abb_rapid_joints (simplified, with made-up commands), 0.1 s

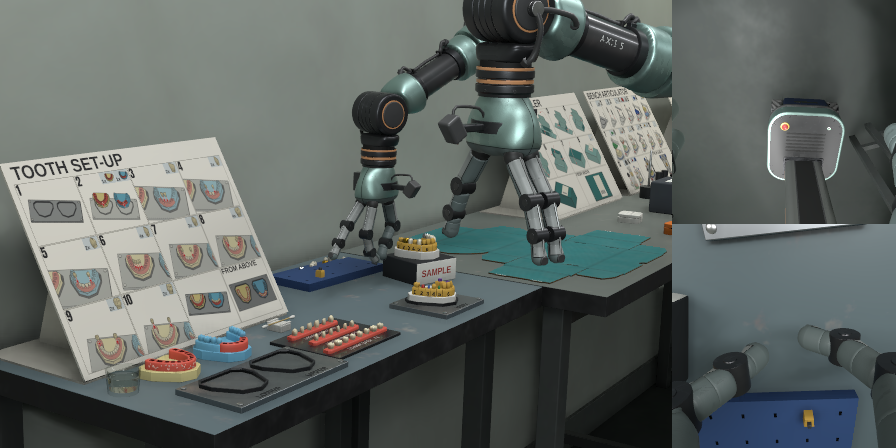R joints -28 46 93 45 -63 -16, 267 -479 889, 1 1 -100, 95 32 1, 61, tips 0 -18 145, 12 17 146, -12 102 129. L joints 31 -12 73 -11 -105 94, 572 144 1061, 0 0 -100, 0 -100 0, 126, tips 0 75 145, 12 -74 147, -12 -74 147. Torso joints 945. Base. Camera 1363 995 1293, -56 -81 -19, -83 56 2
T_ROB_R: MoveAbsJ [-28.4,46.0,92.6,45.4,-62.9,-16.5], v10, fine, tool0;
T_ROB_R: g_MoveTo 60.9;
T_ROB_R: Set_thumb [0.0,-18.5,145.1];
T_ROB_R: Set_index [11.5,16.9,145.7];
T_ROB_R: Set_middle [-11.5,102.0,129.2];
T_ROB_L: MoveAbsJ [31.5,-12.1,73.2,-10.7,-105.0,93.6], v10, fine, tool0;
T_ROB_L: g_MoveTo 126.1;
T_ROB_L: Set_thumb [0.0,75.1,145.4];
T_ROB_L: Set_index [11.5,-74.1,146.5];
T_ROB_L: Set_middle [-11.5,-74.1,146.5];
Set_torso [945.0];
Set_base [0.0,0.0,0.0];

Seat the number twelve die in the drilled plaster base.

T_ROB_R: MoveAbsJ [-26.1,46.6,88.9,47.2,-62.7,4.1], v150, fine, tool0;
T_ROB_R: g_MoveTo 60.6;
T_ROB_R: Set_thumb [0.0,-18.7,145.2];
T_ROB_R: Set_index [11.5,16.6,145.2];
T_ROB_R: Set_middle [-11.5,102.0,129.3];
Set_base [0.1,0.0,0.0];
